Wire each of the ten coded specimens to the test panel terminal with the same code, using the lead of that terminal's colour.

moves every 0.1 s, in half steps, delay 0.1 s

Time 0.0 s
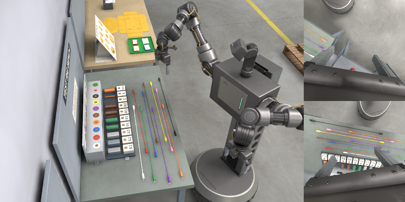C543 R511773625500600500552500415110e552700675 L593785449500600500553500415110e655710451

hold
R500496500 L500496500
R500490500e500490500 L500490500e500490500
R500478500e500478500 L500478500e500478500
R500468500e498466502 L500468500e500466498
R502458502e500458500 L500458500e500458500
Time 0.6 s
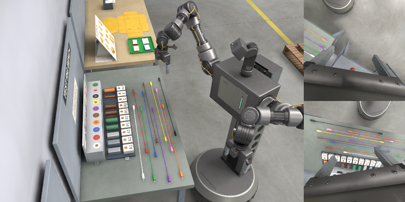C543 R511771625500600500552500415110e552698675 L593783449500600500553500415110e655708451

R502450500e502454500 L500450500e500452502
R500444500e506450498 L500444500e500450504
R500446500e504452498 L502446500e500452504
R500452500e502454498 L500452500e500454502
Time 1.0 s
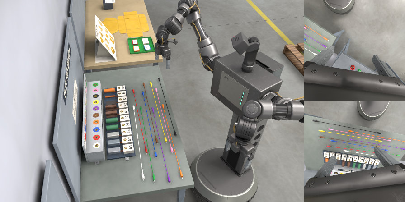C543 R511761625500600500552500415110e552688675 L593773449500600500553500415110e655699452

R500456500e500456500 L500456500e500456500
R500460500e498458500 L500460500e500458498
R500458500e500458500 L500458500e500458498
R500458500e500458500 L500458502e500458498
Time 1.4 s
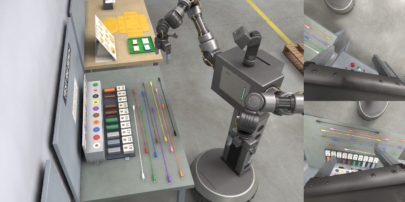C543 R511752625500600500552500415110e552679675 L593763449500600500553500415110e655689452

R500456500e500456500 L500456502e500456500
R500454500e500454500 L502454500e500454500
R500454500e500454500 L502454500e500454500
R500456500e500456500 L500456500e500456500
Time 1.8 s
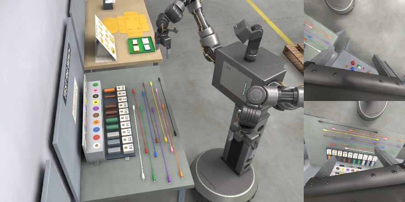C543 R511743625500600500552500415110e553670675 L593754449500600500553500415110e655680452

R500460500e498458500 L500460500e500458500
R500460500e498458500 L500460500e500458500
R500458500e500458500 L500458500e500458500
R500456500e500458500 L500456500e500458500
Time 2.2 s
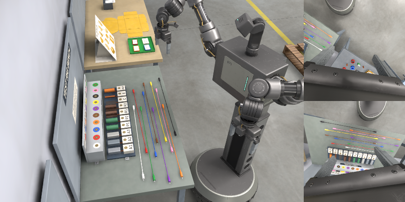C543 R511734625500600500552500415110e552661675 L593746449500600500553500415110e655672452

R500456502e500458500 L500456500e500458500
R500458500e500458502 L500458500e500458500
R500458500e500456500 L500458500e500456500
R500464500e496460502 L500464500e500460496
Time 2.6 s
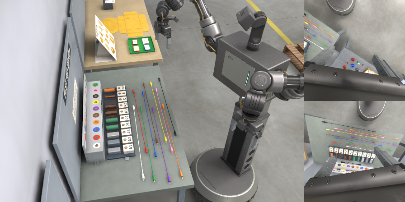C543 R511725625500600500552500415110e552652675 L593737449500600500553500415110e655663452

R500472500e494464504 L500472500e499464494
R500484500e494478504 L500484500e500478496
L500492500
hold
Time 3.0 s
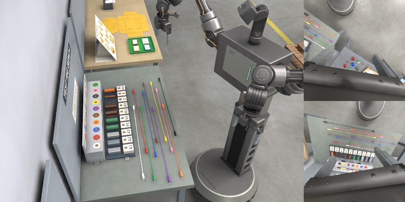C543 R511719625500600500552500415110e551645675 L593731449500600500553500415110e655656451

hold
hold
R502498500
B500500496
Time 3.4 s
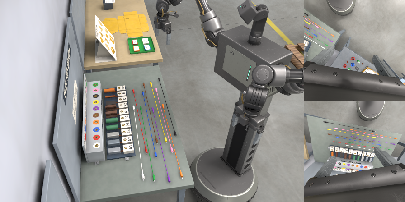C543 R511719625500600500552500415110e551645675 L593731449500600500553500415110e655656451

B500500487
B500500474
R500500504 B500500461
R499500506 L496498504 B500500450
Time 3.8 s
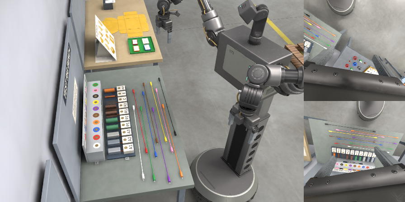C543 R513719630500600500548500412110e555645678 L587731451500600500549500413110e651656451

R499500506 B500500441
L497498505 B500500433
B500500426
R502498501 B500500421
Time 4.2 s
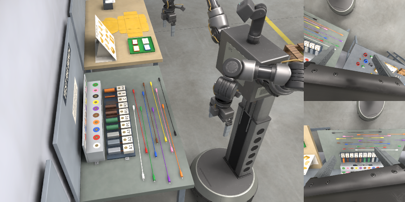C543 R523719653500600500532500405110e571645691 L564731464500600500533500406110e629656451

B500500418
B500500418
B500500419
B500500422
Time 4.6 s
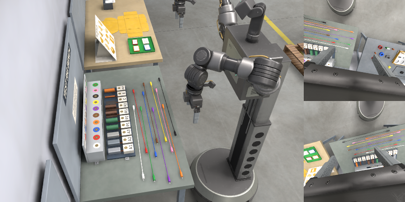C543 R542719678500600500510500400110e597645704 L538731485500600500511500401110e598656457

B500500427
B500500435
B500500444
R500500497 B500500453
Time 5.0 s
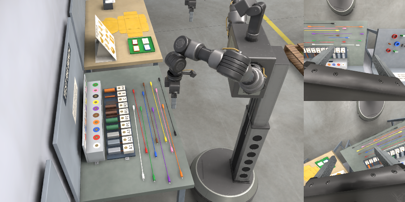C543 R562719696500600500490500401110e623645711 L519730508500600500491500400110e572656469

B500500465
R497500497 L501500496 B500500478
B500500490
L500500494 B506500499
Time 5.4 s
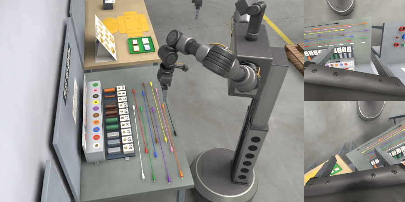C543 R573719703500600500481500402110e636645712 L513730519500600500482500402110e560656477

R498498496 B516500504
B530500507
B542500509
L485506505 B552500510
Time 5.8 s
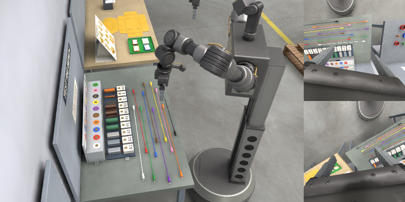C543 R565718703499600500482500402110e630645713 L508730518499600500483500402110e555656478

B560501512
B565501513
B569501513
B568501511
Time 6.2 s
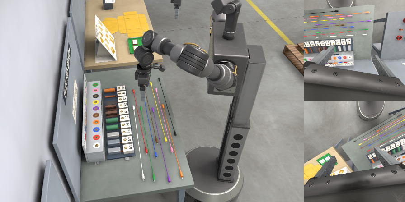C543 R534719705500600500485500401110e602645717 L483731519500600500486500401110e536656479

B564501512
B559501511
B552500509
B542500507
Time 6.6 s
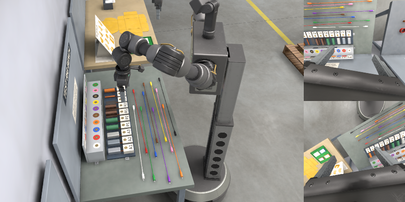C543 R504719706500600500488500401110e571645720 L460731517500600500489500401110e513656480

B529500505
B515500504
hold
hold
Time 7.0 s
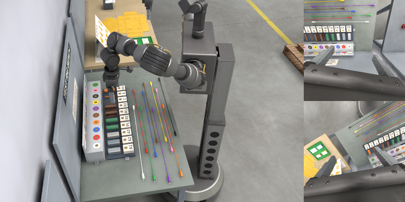C543 R492719706500600500489500401110e556645721 L449731517501600500491500400110e501656480

hold
hold
hold
hold
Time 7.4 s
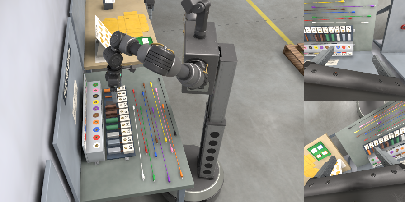C543 R494719706500600500489500401110e557645721 L452730517500600500491500400110e502656480

hold
hold
hold
hold
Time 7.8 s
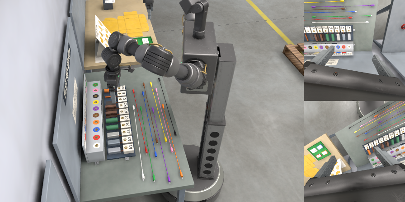C543 R493719706500600500489500401110e556645721 L451731517500600500491500400110e501656480

E502501
E519506
E548515
E583525
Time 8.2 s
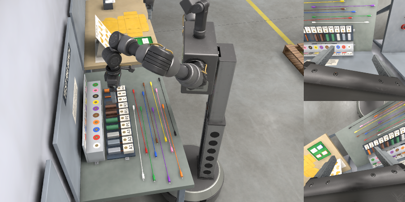C543 R493719706500600500489500401110e556645721 L451731517500600500491500400110e502656480

E608533
E616536
E604532
E573523
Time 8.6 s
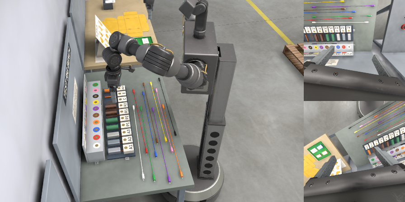C543 R494719706500600500489500401110e556645721 L451730517500600500491500400110e501656480

hold
hold
hold
hold
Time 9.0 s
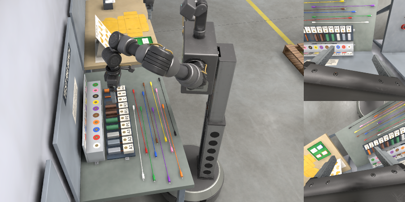C543 R493719706500600500489500401110e556645721 L451731517500600500491500400110e502656480

hold
hold
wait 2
R500504502498498500500
R501510506498496500500
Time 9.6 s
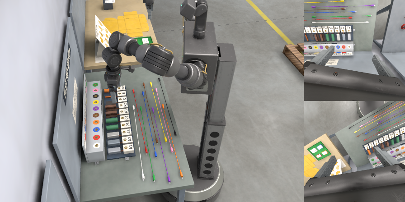C543 R493719706500600500490500401110e556645721 L451731517500600500491500400110e502656480

R501518512496492500500e503508510
R501526516494488501500e505510512
R500534518492486501500e506516518
R502540520490482501500e504520524
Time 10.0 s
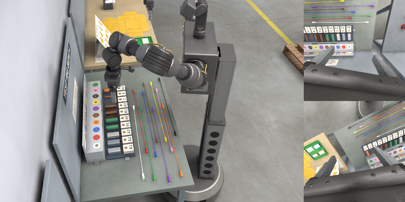C543 R494723708500600497496497400110e557647723 L451731517500600500491500400110e502656480

R504548522488480503500e507524528
R504556522488478503500e509528529
R508566521486474505500e507534533
R510572519484472505500e509538535
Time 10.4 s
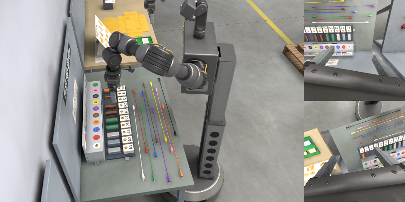C543 R494734712499599488511489401110e558652728 L451731517500600500491500400110e501656480

R511578515481470508500e512542539
R515586511479470510500e512546539
R516590504479468514500e514550539
R522596498479468516500e514556541
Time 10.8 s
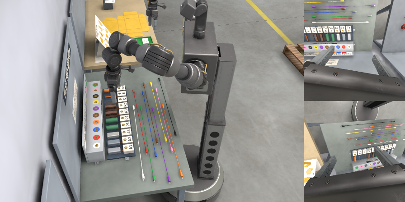C543 R497751715498597474533477408110e560660736 L451730517500600500491500400110e502656480

R527600487478466518500e516562541
R530602479476466522500e516566541
R531604471474468525500e516570539
R534602461475470529500e515572535
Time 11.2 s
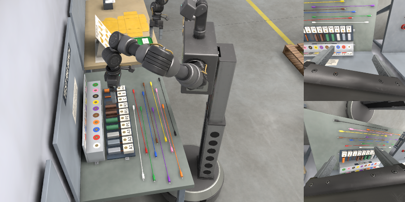C543 R502771712493590458557469424110e563673744 L451730517500600500491500400110e502656480

R539602450475472530500e515578533
R541594442477474532500e515580531
R542590434481476534500e511586527
R541590428484474540500e512594525
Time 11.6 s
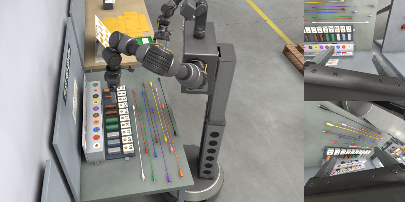C543 R510792702485579440577472443110e566689751 L451730517500600500491500400110e502656480

R539588426490470541500e512604521
R531586427498462544500e507614515
R521582428504452546500e499618512
R512576431510444547500
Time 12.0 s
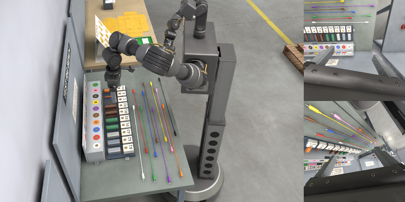C543 R517810687478569431593495465110e568710756 L451730517500600500491500400110e502656480

R503572429512436547500
R497568430515428549500e455608490
R490560433517422551500e436594486
R486552435517416553500e420582479
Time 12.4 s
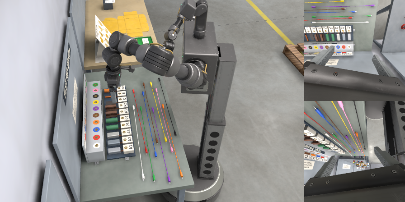C543 R518825672487569429595529511110e563733756 L451730517500600500491500400110e501656480

R486548439517412553500e409572474
R483542449517412553500e405558469
R480538458517410553500e400546465
R477534466515406551500e394534460
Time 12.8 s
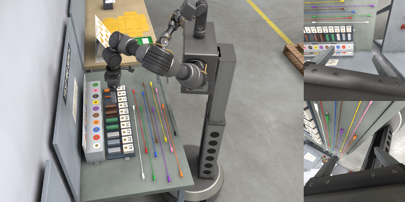C543 R514835661503576435554554565110e545748751 L451731517500600500491500400110e502656480

R472528477517404549500e393522456
R467522487516406547500e395508454
R461518496518408544500e397496451
R456514506518410541500e401486451
